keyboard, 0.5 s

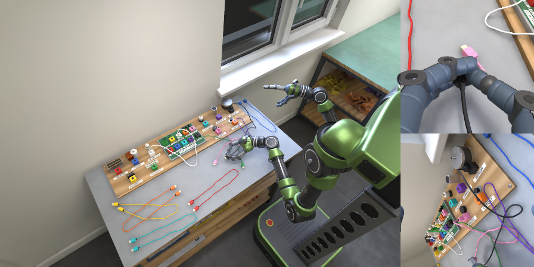R 387 971 1000, -70 62 36, 63 77 -10, 126, tips 0 -75 145, 12 74 146, -12 74 146. L 135 1140 724, -84 44 -32, -42 -15 90, 0, tips 0 6 144, 12 1 143, -12 -18 148. Base. Camera 1995, -1 79 61, 100 2 0

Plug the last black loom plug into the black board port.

L> a16 r29 w13 i14 e11 j7 thumb 0 1 1 index 0 0 1
